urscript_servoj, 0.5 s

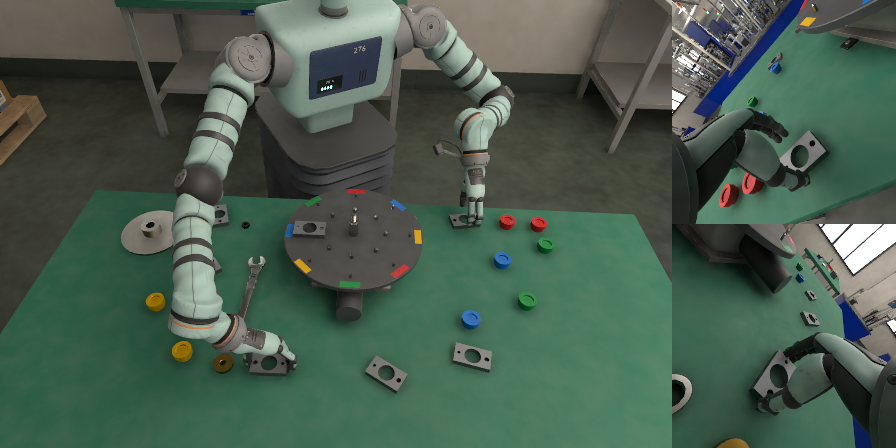R joints 52 47 -12 41 112 -97 -48, 594 -411 13, 0 0 -100, 47 88 0, 63, tips 13 3 105, 17 79 107, 3 78 105. L joints 31 45 -32 126 59 -95 66, 450 158 35, 0 0 -100, -94 34 0, 55, tips 13 -5 105, 18 -73 106, 4 -73 105. Torso joints 219. Base. Camera 1055 -495 822, -64 32 -70, 45 89 -1
servoj([0.9158, 0.8223, -0.2070, 0.7210, 1.9471, -1.6880, -0.8445]) # right
rq_move(56) # right
set_thumb([0.013, 0.003, 0.105]) # right
set_index([0.017, 0.079, 0.107]) # right
set_middle([0.003, 0.078, 0.105]) # right
servoj([0.5397, 0.7938, -0.5661, 2.1960, 1.0371, -1.6626, 1.1556]) # left
rq_move(81) # left
set_thumb([0.013, -0.005, 0.105]) # left
set_index([0.018, -0.073, 0.106]) # left
set_middle([0.004, -0.073, 0.105]) # left
set_torso([0.219])
set_base([0.000, 0.000, 0.0000])

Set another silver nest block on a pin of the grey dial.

servoj([0.8639, 0.8641, -0.2082, 0.9060, 1.9592, -1.6844, -0.6803]) # right
rq_move(103) # right
set_thumb([0.013, 0.021, 0.105]) # right
set_index([0.017, 0.071, 0.108]) # right
set_middle([0.003, 0.068, 0.104]) # right
servoj([0.5389, 0.7944, -0.5658, 2.1980, 1.0369, -1.6633, 1.1566]) # left
rq_move(79) # left
set_thumb([0.013, -0.005, 0.104]) # left
set_base([0.000, 0.000, 0.0002])
